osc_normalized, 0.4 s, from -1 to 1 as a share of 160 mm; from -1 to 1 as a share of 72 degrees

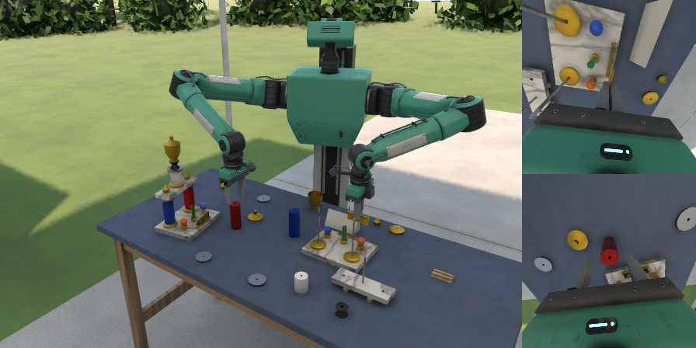R 570 -231 127, 1 0 -100, 97 -26 1, 60. L 564 207 119, -1 1 -100, -95 31 1, 3. Base. Camera 1886 343 869, -86 -31 -42, -33 95 -3

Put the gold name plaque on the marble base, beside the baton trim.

[0.000, -0.003, -0.001, 0.000, 0.000, 0.000, -0.09, -0.050, -0.139, -0.248, 0.000, 0.000, 0.000, 1.00, 0.000, 0.000, 0.000]
